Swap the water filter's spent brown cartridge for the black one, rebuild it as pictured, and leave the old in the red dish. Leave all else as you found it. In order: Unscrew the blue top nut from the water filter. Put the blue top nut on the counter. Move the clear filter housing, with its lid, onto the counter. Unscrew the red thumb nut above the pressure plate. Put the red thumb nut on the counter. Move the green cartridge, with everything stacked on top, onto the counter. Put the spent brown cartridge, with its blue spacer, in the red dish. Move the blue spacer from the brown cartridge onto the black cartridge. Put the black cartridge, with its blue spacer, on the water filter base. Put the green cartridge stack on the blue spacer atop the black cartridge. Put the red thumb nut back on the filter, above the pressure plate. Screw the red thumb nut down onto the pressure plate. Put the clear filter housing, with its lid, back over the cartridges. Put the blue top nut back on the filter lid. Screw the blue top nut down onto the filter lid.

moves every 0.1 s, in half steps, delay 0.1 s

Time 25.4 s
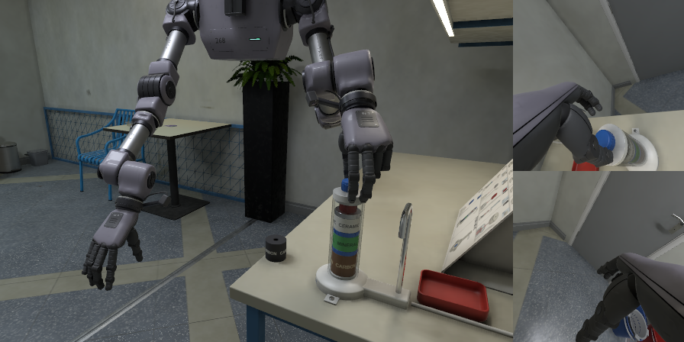C516 R420611423500600500467500406096t515488623i526605624m505606625r484606622l460602603e423513510 L539549390500600501502499600068t512499624i524416625m505416625r489460566l473462560e553525490

L518494445t504490501
L543496469t499489500
L552500502t496493500
L535502529t496497500
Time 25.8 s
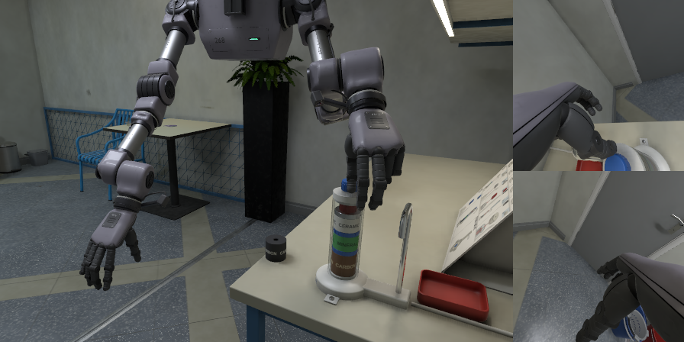C516 R420611422500600500467500406096t515488623i526605624m505606625r484606622l460602603e423513510 L545548382500600500502500600057t518488624i524416625m505416625r489460566l473462560e553521484

L509502547t497500500
L481500543t499504500
L458502527t501506500
L447502496t504507500
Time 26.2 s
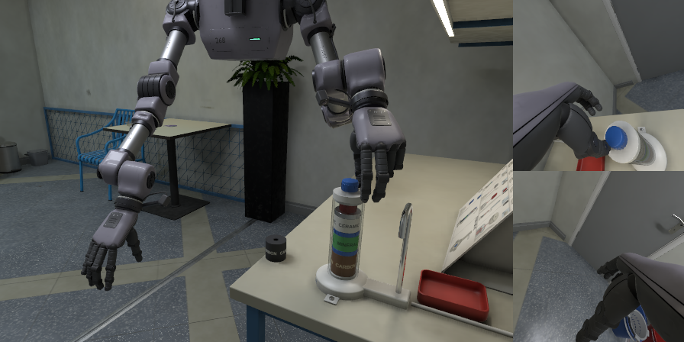C516 R420611422500600500467500406096t515488623i526605624m505606625r484606622l460602603e423512510 L543548391501600500502500600060t509491624i524416625m505416625r489460566l473462560e555525491

L453498465t507501500
L481496449t508494501
L518494445t504490500
L543498469t500492500
